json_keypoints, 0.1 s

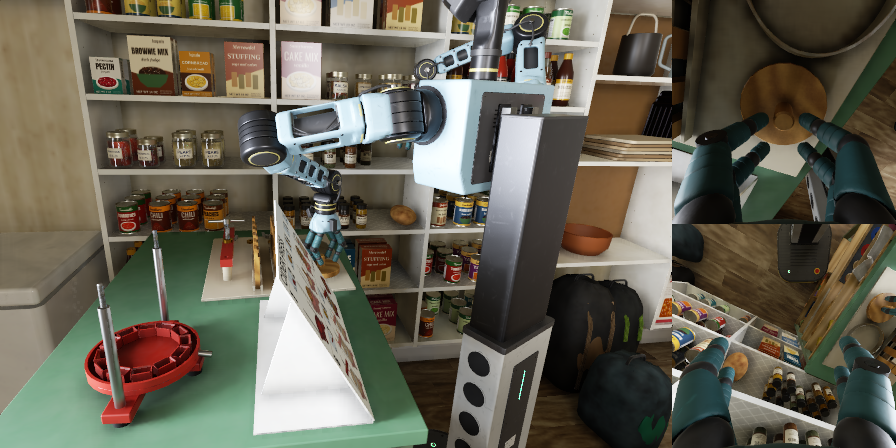R 375 -167 358, 0 0 -100, 0 100 0, 112, tips 19 -66 131, 19 66 131, -19 66 131, -19 -66 131. L 349 212 59, 0 0 -100, -4 -100 0, 30, tips 19 23 131, 19 -24 131, -19 -24 131, -19 24 131. Base. Camera -519 825 507, 76 -57 -31, -59 -81 3
{"right": {"points": [375.7, -167.1, 477.8, 375.5, -232.9, 357.7, 375.4, -101.2, 357.8], "thumb": [18.6, -65.9, 131.2], "index": [18.6, 65.7, 131.2], "middle": [-18.6, 65.7, 131.2], "ring": [-18.6, -65.7, 131.2]}, "left": {"points": [349.2, 212.4, 178.8, 347.8, 187.0, 58.9, 349.7, 237.1, 58.8], "thumb": [18.6, 22.8, 131.4], "index": [18.6, -23.6, 131.2], "middle": [-18.6, -23.6, 131.2], "ring": [-18.6, 23.6, 131.2]}, "base": [0.0, 0.0, 0.000]}

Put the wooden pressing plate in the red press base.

{"right": {"points": [375.6, -167.1, 477.9, 375.3, -232.9, 357.8, 375.2, -101.2, 357.9]}, "left": {"points": [349.0, 213.0, 173.3, 348.4, 198.7, 53.4, 349.4, 225.4, 53.2], "thumb": [18.6, 14.3, 129.3], "index": [18.6, -11.3, 128.2], "middle": [-18.6, -11.3, 128.2], "ring": [-18.6, 11.3, 128.2]}, "base": [0.0, 0.1, 0.000]}
